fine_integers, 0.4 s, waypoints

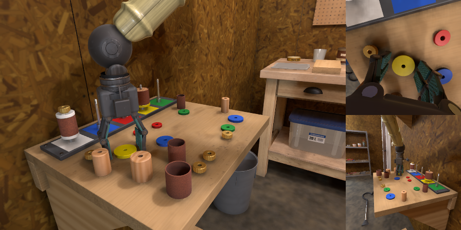R 847 -233 899, 1 0 -100, -82 -58 0, 69. Base. Camera 631 208 1165, 19 -91 -37, -98 -19 -4
84668,-23334,89942,27888,-14440,116,6877,0,0,0

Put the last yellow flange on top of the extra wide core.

84643,-23273,89827,27896,-14442,133,4573,19,0,3
